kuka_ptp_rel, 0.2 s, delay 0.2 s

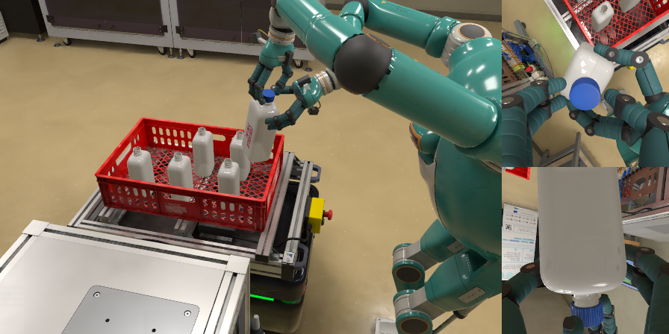R joints 109 54 -86 126 19 -65 -5, 556 20 1025, 82 42 -38, -51 85 -15, 75, tips 0 -48 145, 12 44 146, -12 44 147. L joints 134 46 -90 82 -69 82 -63, 550 26 1082, 18 -7 -98, -58 -81 -5, 43, tips 0 30 145, 12 -29 147, -12 -29 147. Torso joints 431. Camera 380 974 1589, 17 -77 -61, -98 -22 0

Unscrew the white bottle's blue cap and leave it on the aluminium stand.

R: PTP_REL {A1 -0.26, A2 -0.13, A3 -0.11, A4 -0.13, A5 -0.20, A6 0.09, A7 0.09}
R: GRIP(61.0)
L: PTP_REL {A1 -1.14, A2 -0.27, A3 1.48, A4 -0.21, A5 -1.12, A6 1.06, A7 -23.35}
L: GRIP(42.5)
SET_torso({t1 1.0})
